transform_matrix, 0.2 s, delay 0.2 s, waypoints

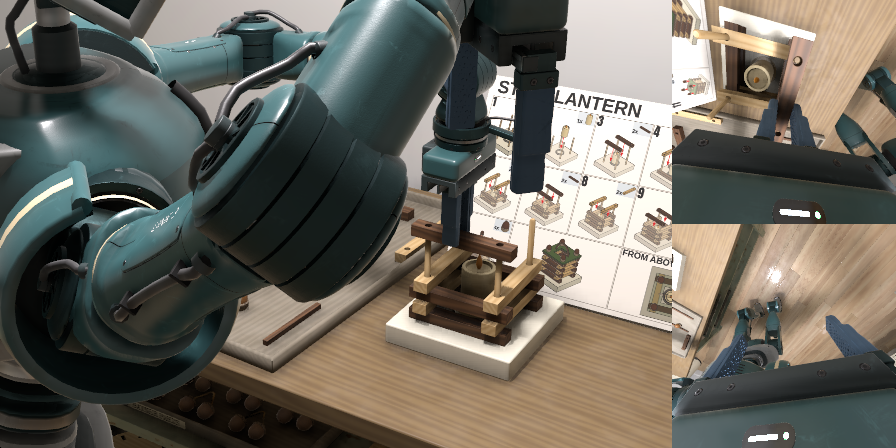R 312 -279 506, 0 0 -100, 0 -100 0, 110. L 492 227 169, 0 1 -100, -74 -67 0, 19. Base. Camera 17 -953 799, 23 87 -44, 96 -26 -1
right matrix: 1.000 0.000 0.000 0.312 0.000 -1.000 0.000 -0.279 0.000 0.000 -1.000 0.506; gripper: 0.110
left matrix: 0.669 -0.743 -0.005 0.492 -0.743 -0.669 0.007 0.227 -0.008 -0.001 -1.000 0.169; gripper: 0.019
base: 0.000 0.000 0.000

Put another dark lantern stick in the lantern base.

right matrix: 1.000 0.000 0.000 0.311 0.000 -1.000 0.000 -0.278 0.000 0.000 -1.000 0.507
left matrix: 0.664 -0.748 -0.003 0.492 -0.748 -0.664 0.008 0.227 -0.008 -0.003 -1.000 0.154; gripper: 0.000
base: 0.000 0.000 -0.001
